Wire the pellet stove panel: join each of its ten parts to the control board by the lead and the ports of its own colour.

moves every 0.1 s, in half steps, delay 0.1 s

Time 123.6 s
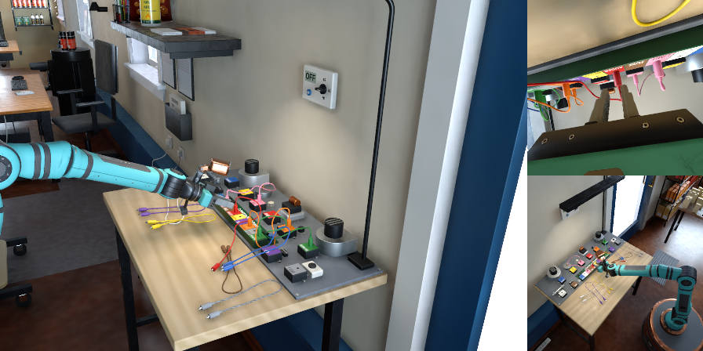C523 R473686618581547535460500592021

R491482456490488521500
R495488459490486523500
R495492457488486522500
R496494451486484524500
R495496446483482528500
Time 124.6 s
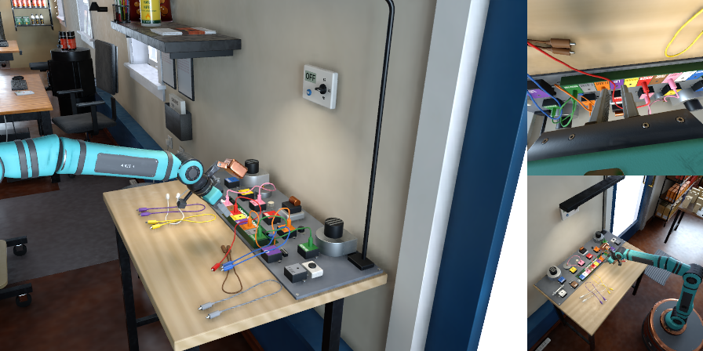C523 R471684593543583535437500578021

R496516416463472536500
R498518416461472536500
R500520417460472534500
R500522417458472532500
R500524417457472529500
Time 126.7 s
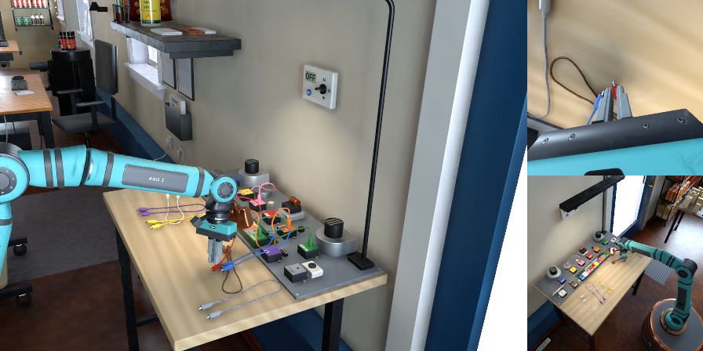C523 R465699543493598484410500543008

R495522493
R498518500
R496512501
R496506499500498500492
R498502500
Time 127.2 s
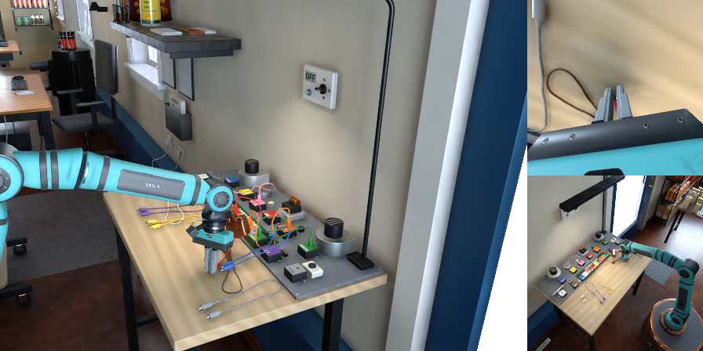C523 R464704540493599484410500544008

hold
hold
R498498500
R494488501
R486478502
R463472506
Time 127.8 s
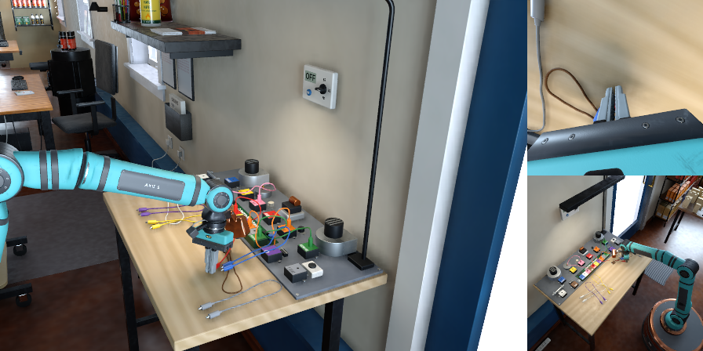C523 R464704540493598484410500543004

R438474510
R414482514
R404492516
R410506515
R427514510
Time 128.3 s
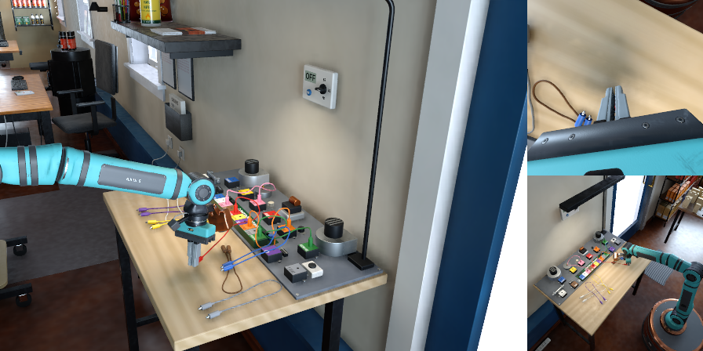C523 R449700543493598484410501543004

R454520507
R477518502500502500510
R492512501500502500507
hold
hold
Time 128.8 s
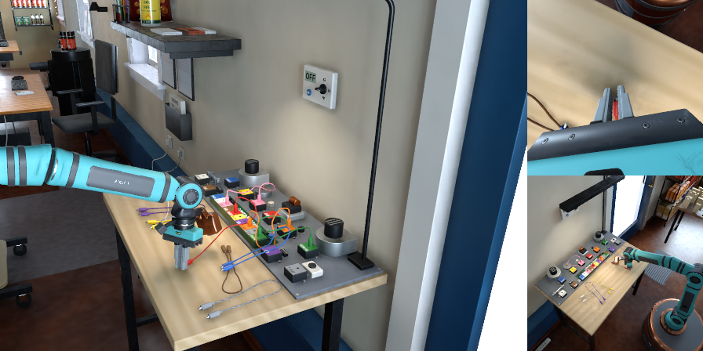C523 R441704544493598484410501544011

hold
R498486500
R499474504498500502510
R509462522483500507500
R517462543467500517500
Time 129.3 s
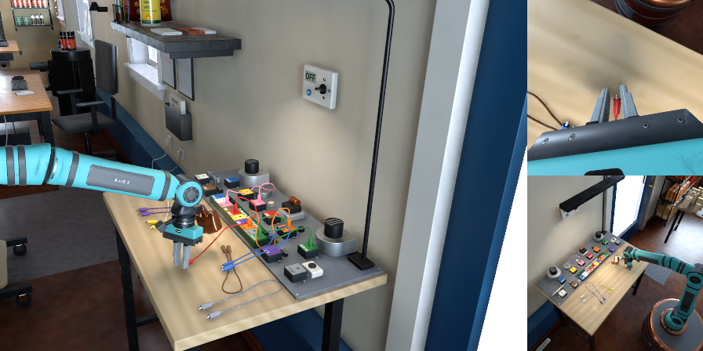C523 R441702544492598483410500544021

R527474559454498521500
R526484561454500523500
R517490541467500515500
R507494521
hold
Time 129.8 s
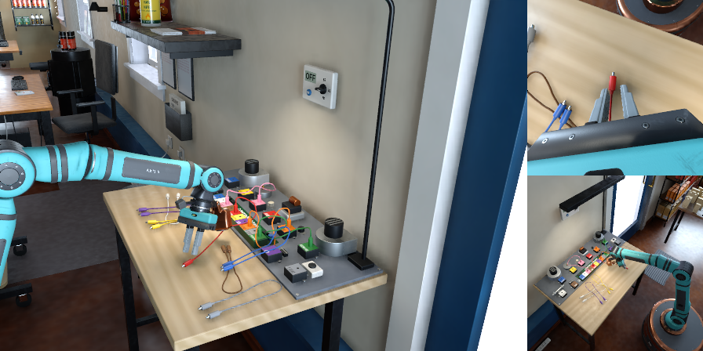C523 R447698555480588457410500544021

hold
hold
hold
hold
hold
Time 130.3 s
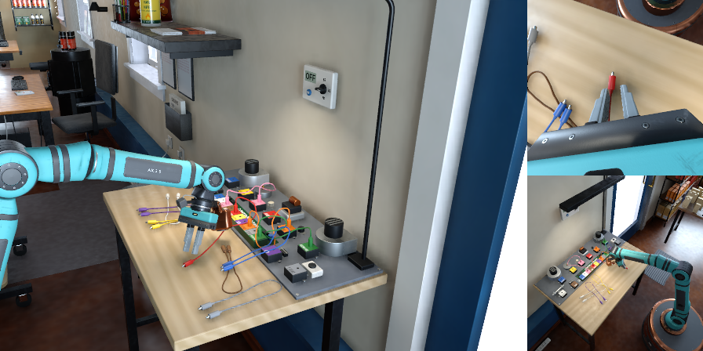C523 R446698555479588457410500544021

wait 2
R498506488500506500504
R496514477502512500500
R495524471502514500500
R494528475502514500500
R494524485
R495518491
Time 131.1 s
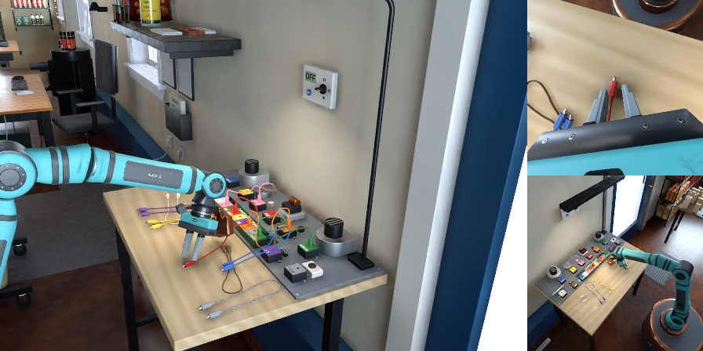C523 R446701551476588459413500550025

R496510497
hold
hold
R498498500500500498475
hold
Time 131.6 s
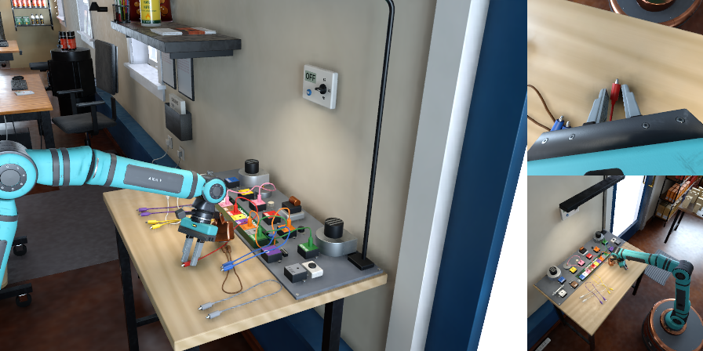C523 R446704550475588460414500552025

hold
hold
hold
hold
R501476506
R506452513502500500500
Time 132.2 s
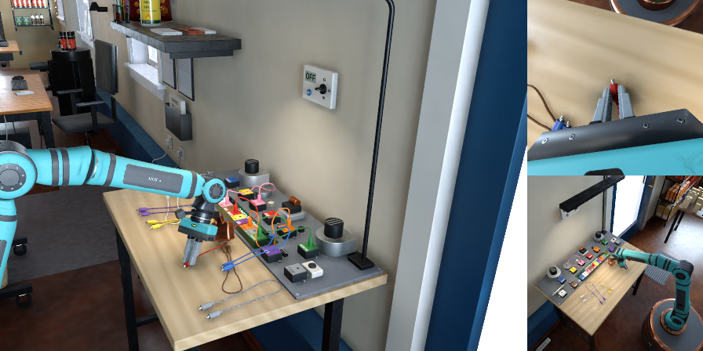C523 R446704550476588460414500552012

R519420530509500495500
R532398542518502489500
R547380559530502481500
R557368568541504474500
R566362576547504471500
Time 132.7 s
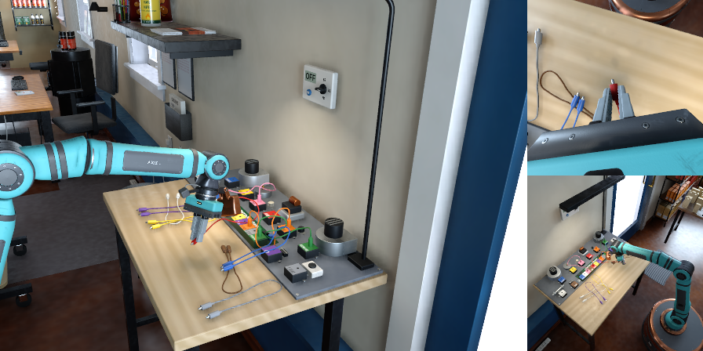C523 R452685559482594471415500552012

R570360579550504470500
R574362581550504468500
R577364584550506468500
R582368591550506468500
R587374596550504466500
